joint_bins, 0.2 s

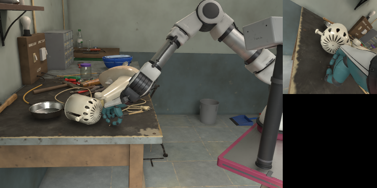R joints -19 46 33 101 80 -41 -68, 817 320 7, 8 1 -100, 99 15 8, 6, tips 18 31 107, 18 61 107, 7 44 74, -10 40 66. Camera 87 989 457, 62 -73 -30, -76 -65 3

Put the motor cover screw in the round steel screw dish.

128 130 127 127 126 129 130 18 128 128 128 128 128 128 128 128 128 128 128 128
